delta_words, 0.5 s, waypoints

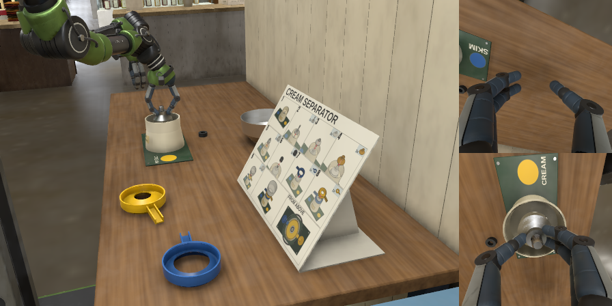R -240 414 1373, -7 100 -4, -97 -8 -23, 23, tips 0 -21 145, 12 19 146, -12 20 146. L -375 383 1649, 0 100 0, -48 0 88, 46, tips 0 32 145, 12 -31 147, -12 -31 147. Base. Camera 545, -1 39 92, 100 4 0

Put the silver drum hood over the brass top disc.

R up 1 tipaway 0 open 16t500491500i500510501m500509501 L right 0 close 1t500500500i500500500m500500500 B500500500
